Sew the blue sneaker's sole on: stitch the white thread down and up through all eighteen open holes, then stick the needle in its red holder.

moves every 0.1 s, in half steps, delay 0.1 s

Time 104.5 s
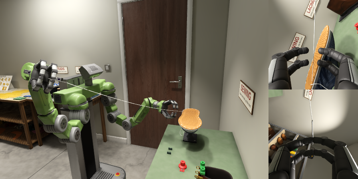C514 R426521385565500424531409526000t518493630i518505631m482506629r482494629e388594456 L564604502565500424474594478022t518519631i518481631m482481630r482519630e480660580

hold
hold
hold
hold
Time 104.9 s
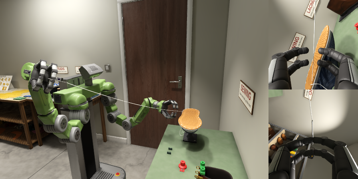C514 R426521385565500424531409526000t518493630i518505631m482506629r482494629e388594456 L564604502565500424474594478022t518519631i518481631m482481630r482519630e480660580

hold
hold
hold
hold
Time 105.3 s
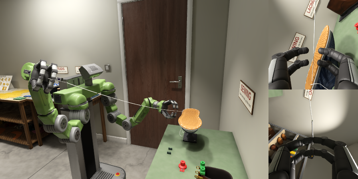C514 R426521385565500424531409526000t518493630i518505631m482506629r482494629e388594456 L564604502565500424474594478022t518519631i518481631m482481630r482519630e480660580

hold
hold
hold
Lt500497500i500502500m500501500r500499500
Lt500494500i500505500m500505500r500495500
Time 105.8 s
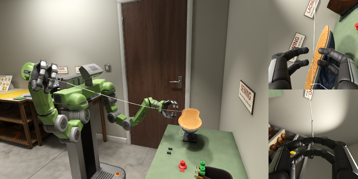C514 R426521385565500424531409526000t518493630i518505631m482506629r482494629e388594456 L564604502565500424474594478019t518517631i518482631m482482630r482518630e480660580

Li500505500
Lt500496500i500505500m500505500r500495500
Lt500497500i500505500m500505500r500495500
Lt500497500i500505500m500505500r500495500
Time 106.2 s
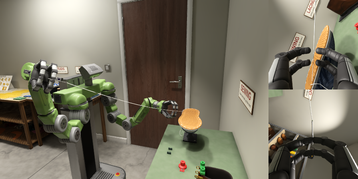C514 R426521385565500424531409526000t518493630i518505631m482506629r482494629e388594456 L564604502565500424474594478009t518512631i518487631m482487631r482513630e480660580

Lt500497500i500505500m500505500r500495500
Lt500496500i500505500m500505500r500495500
Lt500496500i500505500m500505500r500495500
Lt500496500i500504500m500504500r500496500
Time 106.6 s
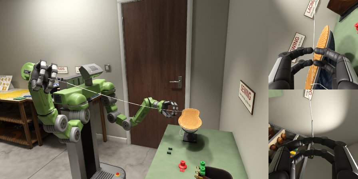C514 R426521385565500424531409526000t518493630i518505631m482506629r482494629e388594456 L564604502565500424474594478000t518507631i518494631m482493631r482507631e480660580

Lt500495500i500506500m500505500r500495500
Lt500495499i500506499m500506499r500494499
Lt500494499m500506499r500494499
Lt500497497i500505496m500504497r500496497
Lt500495495i500509494m500508494r500492494
Lt500494495m500509494
R500498504 Li500509495
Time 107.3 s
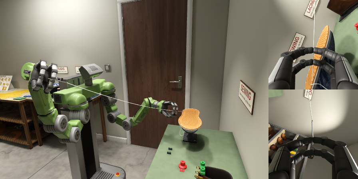C514 R426521385565500424531409526000t518493630i518505631m482506629r482494629e388594456 L564604502565500424474594478000t518506632i518495632m482495632r482505632e480660580

R508504516503500497500
R520514530507498492500 L498496505496500502500
R542528553513494485500 L500482515483500510500
R562540577519490478500 L501462526466502522500
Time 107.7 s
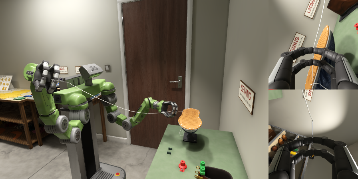C514 R431524391567500425524406522000t518493630i518505631m482506629r482494629e391599457 L564603503565498424471592473000t518505632i518495632m482495632r482505632e480660581

R576548593526486475500 L501440541444504537500
R581552599528486474500 L503422554428508549500
R582554601530486473500 L503414560422512551500
R582554601530486473500 L503412565422514551500
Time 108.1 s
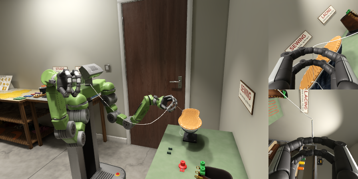C514 R448536412573499432503400505000t518493630i518505631m482506629r482494629e401612464 L565587513564483425444556439000t518505632i518495632m482495632r482505632e482657585

R581554599530486475500 L507412574430512543500
R581556599531484477500 L512412583441508534500
R581554599531484477500 L514410588450504525500
R581554599531486477500 L514410593455502521500
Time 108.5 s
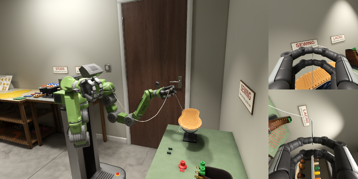C514 R464546430579499438487402485000t518493630i518505631m482506629r482494629e414625476 L567570527565469431430511429000t518505632i518495632m482495632r482505632e486652590

R581554599532486479500 L510406588461500516500
R581554599533486481500 L504404580470500512500
R580554598535486480500e533526542 L492396570481500507500e535440519
R581556599535486480500 L482390561
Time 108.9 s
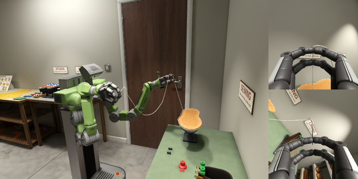C514 R484560454585500447473414457000t518493630i518505631m482506629r482494629e427636490 L569547547569459440430484431000t518505632i518495632m482495632r482505632e492641595

R581556599533488481500 L474388554498500501500
R581554599534486482500 L475390551
R580554598535486484500 L475400547
R580556598535486484500 L479414540
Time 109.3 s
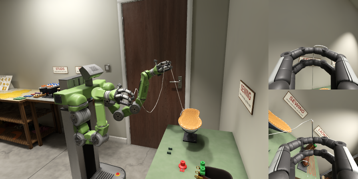C514 R501572475589500455467432434000t518493630i518505631m482506629r482494629e435648507 L564524558569459440430483431000t518505632i518495632m482495632r482505632e497622600

R582556597536486483500 L483426534
R582556597536486483500 L483432530
R580554598535486486500 L484436527
R579554596535486486500 L484438527
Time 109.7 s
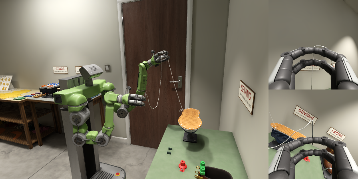C514 R517583494593500463467453418000t518493630i518505631m482506629r482494629e436657520 L561511564569459440430483431000t518505632i518495632m482495632r482505632e499609605

R579556596535486486500 L482436528
R578554594536486488500 L485438529
R577554592537486490500 L484438527
R573550587535488490500 L485442525e504448518
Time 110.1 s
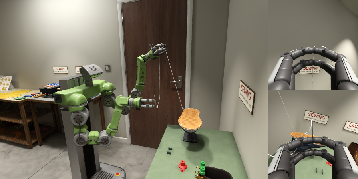C514 R537596518596500473474484405000t518493630i518505631m482506629r482494629e438662528 L558496571569459440430483431000t518505632i518495632m482495632r482505632e498596609

R556540569527490492500 L486446522
R535526548517492494500 L485452520
R515514524510496498500 L481460515
L477464513
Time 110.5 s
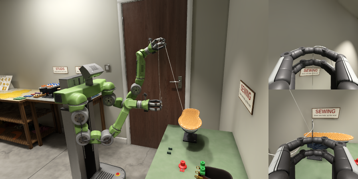C514 R547603529598501478478500402000t518493630i518505631m482506629r482494629e439663531 L558488574569460440430483431000t518506632i518495632m482495632r482506632e498587612

L476474511
R494496501 L477480508
Re536530506
Re536530506
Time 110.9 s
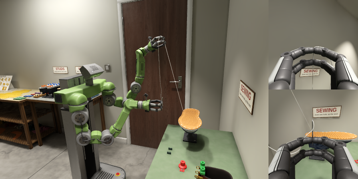C514 R547603529598501478478500402000t518493630i518505631m482506629r482494629e439663532 L558486575569460440430483431000t518506632i518495632m482495632r482506632e498586613

Re535530508
R493496503499500498500
hold
hold
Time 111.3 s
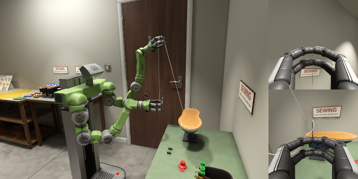C514 R547603529598500478478500402000t518493630i518505631m482506629r482494629e439663532 L558486575569460440430483431000t518506632i518495632m482495632r482506632e498586613

hold
hold
hold
hold
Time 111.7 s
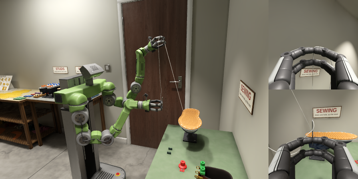C514 R547603529598500478478500402000t518493630i518505631m482506629r482494629e439663532 L558486575569460440430483431000t518506632i518495632m482495632r482506632e498586613

hold
hold
hold
hold
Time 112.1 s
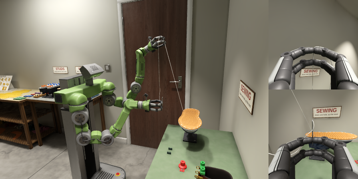C514 R547603529598500478478500402000t518493630i518505631m482506629r482494629e439663532 L558486575569460440430483431000t518506632i518495632m482495632r482506632e498586613

hold
hold
L480502505504498500500
L478528504509498505500
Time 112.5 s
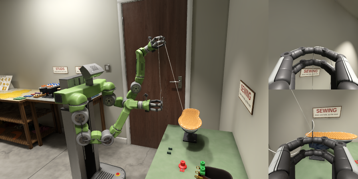C514 R547603529598500478478500402000t518493630i518505631m482506629r482494629e439663532 L558488575570461440431483430000t518506632i518495632m482495632r482506632e498587613

L478562501518498510500
R496498500 L483596497527498516500
L491622491532498521500
L496634486533500524500
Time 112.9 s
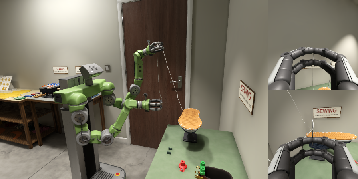C514 R546603530598500478478500402000t518493630i518505631m482506629r482494629e439663531 L554503575574476437433487427000t518506632i518495632m482495632r482506632e495596614

L495634485535500524500
Re502498499 L494632487535502524500e489548496
L491630489535502524500
L491628491535502524500
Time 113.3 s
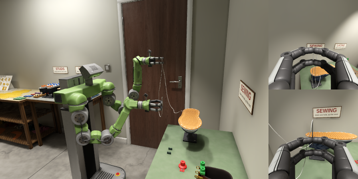C514 R547603529598500478478500402000t518493630i518505631m482506629r482494629e439663531 L554534572575504434435494424000t518506632i518495632m482495632r482506632e492608613

L495622489536504525500
L498616490538504529500
L501610493538504531500
L504604494538504531500m500508495
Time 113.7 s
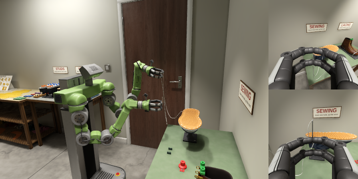C514 R547603529598500478478500402000t518493630i518505631m482506629r482494629e439663531 L554565571569538439433502425000t518506632i518495632m482495632r482506632e487614610

L505598496538504531500t501499498i500503497m500503497r500497497
R501500502e502498499 L505592496536506530500t501508499i500493498m500493498r500507498e519504478
R517506508e509496505 L502572499526506523500t500513499i500486498m500486499r500513499
R538514516e519494507 L503550503518504516500t500513500i500486499m500486500r500514500
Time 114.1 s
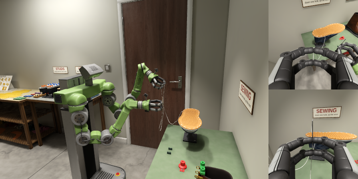C514 R547603529598500478478500402000t518493630i518505631m482506629r482494629e439663532 L554583570558563448430506429002t519510631i518492630m482492630r482509630e488615606

R563524526e532492512 L501530511507506506500t500507500r500509501e492494497
R576530531 L499516516494510496500t500496500i500502500m500502500r500498500
R563524528 L500502520472516482500m500505500
R542516520 L503494516455522470500
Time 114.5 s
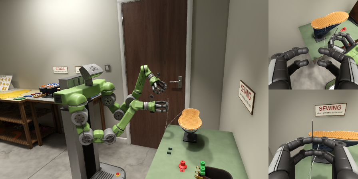C514 R562609535598500478478500402000t518493630i518505631m482506629r482494629e446661535 L555589572554564445426505433018t519517631i518483630m482483631r482517631e487621611

R522508510 L509500487444530464500
L518510448439538464500
L524518418445538470500
L526522402453534480500
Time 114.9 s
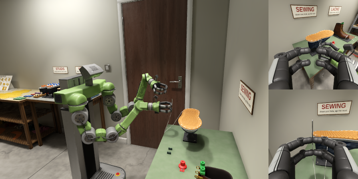C514 R566610537598500478478500402000t518493630i518505631m482506629r482494629e448660535 L558590566548523415413501451012t518514631i518486630m482486631r482514630e490644615

L520518405466524487500
L514510416479512492500
L507502438491506495500
L501498460
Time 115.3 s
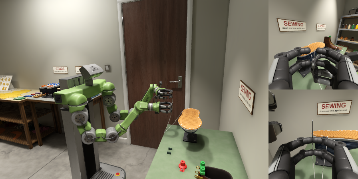C514 R566611537598500478478500402000t518493630i518505631m482506629r482494629e448660535 L562592546535500406406500465012t518514631i518486630m482486631r482514630e490651608

L499498478
hold
hold
hold
